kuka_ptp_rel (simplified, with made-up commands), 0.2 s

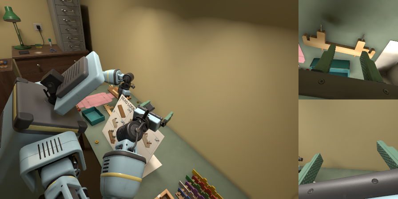R joints 34 95 34 133 65 -38 -130, 505 -313 384, 94 35 -7, 34 -94 -3, 110. L joints 130 25 -86 72 -75 109 48, 561 165 107, -29 2 -96, -5 -100 -1, 50. Torso joints 298. Base. Camera 124 -678 770, 55 63 -55, 80 -59 11

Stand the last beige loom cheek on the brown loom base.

R: PTP_REL {A1 0.01, A2 0.15, A3 0.05, A4 0.06, A5 -0.07, A6 -0.01, A7 0.21}
L: PTP_REL {A1 1.76, A2 -7.07, A3 -6.37, A4 -10.70, A5 9.01, A6 3.17, A7 -3.56}
